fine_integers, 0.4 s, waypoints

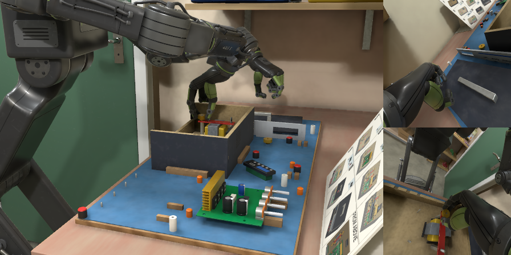R 392 20 91, -1 0 -100, -87 49 0, 20, tips 14 32 125, 24 66 126, 6 69 125, -10 40 66, -22 39 59. L 582 240 86, 13 -12 -98, -75 63 -17, 11, tips 18 -28 106, 18 -66 108, 6 -43 74, -10 -40 66, -22 -39 60. Base. Camera 501 -1087 390, -12 95 -29, 99 12 -1
39160,1995,9081,15870,-27056,-25,2013,1446,3204,12451,2399,6577,12562,637,6857,12506,-981,3994,6585,-2157,3936,5944,58184,24039,8573,-12940,27761,-2481,1126,1760,-2848,10602,1787,-6631,10824,578,-4317,7446,-971,-4010,6583,-2155,-3909,5966,0,0,0

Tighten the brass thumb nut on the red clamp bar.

39040,1954,9114,3820,-31083,16,0,1703,5157,11700,2187,5279,12219,541,5778,12176,-977,4041,6109,-2037,3940,5594,58179,24016,8603,-12939,27760,-2466,1139,1757,-2843,10602,1830,-6564,10814,577,-4324,7463,-973,-4019,6568,-2138,-3908,5969,-2,3,4
